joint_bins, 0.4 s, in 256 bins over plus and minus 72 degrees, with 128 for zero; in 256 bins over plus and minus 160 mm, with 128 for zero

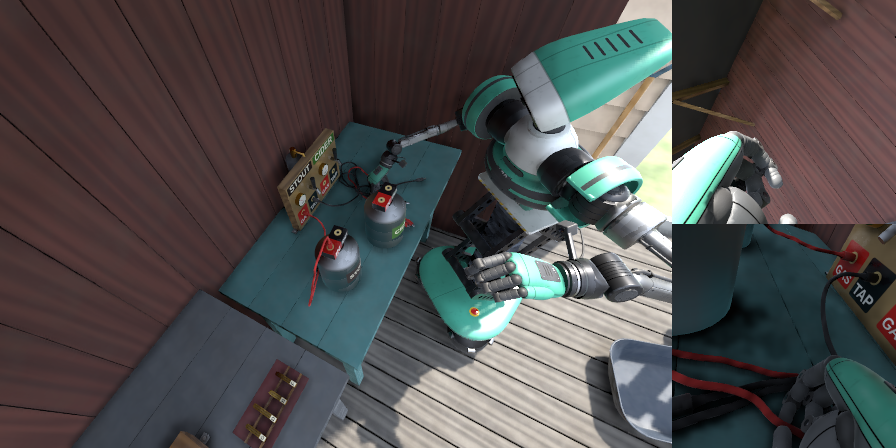R joints -27 38 18 108 64 -49 -12, 361 -370 757, -2 25 -97, 100 9 0, 0, tips 18 37 106, 20 54 108, 6 44 65, -10 41 58, -21 40 53. L joints 99 99 -65 119 93 -23 10, 497 336 1339, 78 -27 -57, -53 19 -82, 14, tips 17 -27 106, 17 -68 107, 7 -44 74, -10 -40 66, -22 -39 59. Torso joints 285. Base. Camera 748 513 1898, -11 -58 -81, -94 33 -11

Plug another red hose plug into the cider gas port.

124 135 137 135 140 119 122 0 127 122 132 127 133 132 128 129 126 128 129 127 128 129 126 128 128 128 128 128 128 128 37 128 128 128 128 128 128 128 128 128 128 128 128 128 128 128 128 128 128 128
